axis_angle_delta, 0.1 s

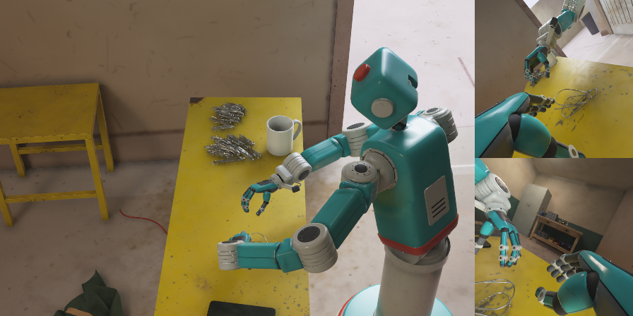R 326 273 599, -21 66 -72, 57 68 46, 22, tips 10 15 82, 14 46 82, 3 47 83, -8 47 81, -18 49 72. L 249 358 568, 1 -32 -95, -72 65 -23, 63, tips 10 7 81, 14 -68 83, 3 -70 82, -8 -71 80, -19 -68 68. Camera -598 1127 1857, 57 -50 -65, -67 -74 -2

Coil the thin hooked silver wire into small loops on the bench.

right position: 0.0 0.0 0.0; rotation: -0.79 -0.60 -0.12 0.1; thumb: 0.0 0.0 0.0; middle: 0.0 0.0 0.0; ring: 0.0 0.0 0.0; little: 0.0 0.0 0.0
left position: -0.4 -1.8 -0.3; rotation: 0.30 -0.83 0.47 7.9; thumb: 0.0 0.0 0.0; index: 0.0 -0.1 -0.1; middle: 0.0 0.0 0.0; ring: 0.0 0.0 0.0; little: 0.1 0.0 -0.1
